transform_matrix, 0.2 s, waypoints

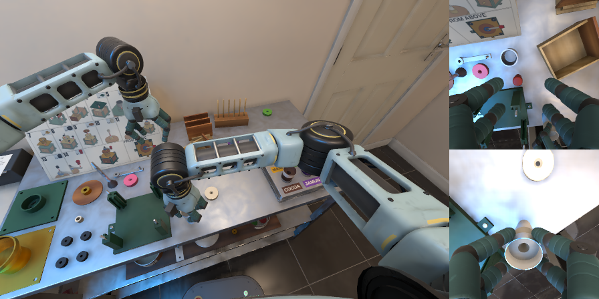R 335 65 921, 0 0 -100, -49 -87 0, 17, tips 19 -17 130, 19 16 130, -19 17 130, -19 -17 130. L 532 147 1038, 0 0 -100, 0 -100 0, 48, tips 19 32 131, 19 -32 131, -19 -32 131, -19 32 131. Base. Head -8 50. Camera 131 -10 1419, 64 -9 -77, -14 -99 0
right matrix: 0.872 -0.489 0.000 0.335 -0.489 -0.872 -0.004 0.065 0.002 0.003 -1.000 0.921; gripper: 0.017; thumb: 0.019 -0.017 0.130; index: 0.019 0.016 0.130; middle: -0.019 0.017 0.130; ring: -0.019 -0.017 0.130
left matrix: 1.000 0.000 0.001 0.532 0.000 -1.000 -0.002 0.147 0.001 0.002 -1.000 1.038; gripper: 0.048; thumb: 0.019 0.032 0.131; index: 0.019 -0.032 0.131; middle: -0.019 -0.032 0.131; ring: -0.019 0.032 0.131
base: 0.000 0.000 0.000
head: -0.139 0.871

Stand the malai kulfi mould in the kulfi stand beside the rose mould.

right matrix: 0.872 -0.489 0.001 0.339 -0.489 -0.872 -0.004 0.048 0.002 0.003 -1.000 0.974; gripper: 0.001; thumb: 0.019 -0.009 0.127; index: 0.019 0.003 0.125; middle: -0.019 0.004 0.125; ring: -0.019 -0.004 0.125
left matrix: 1.000 0.000 -0.001 0.532 0.000 -1.000 0.001 0.147 -0.001 -0.001 -1.000 1.038
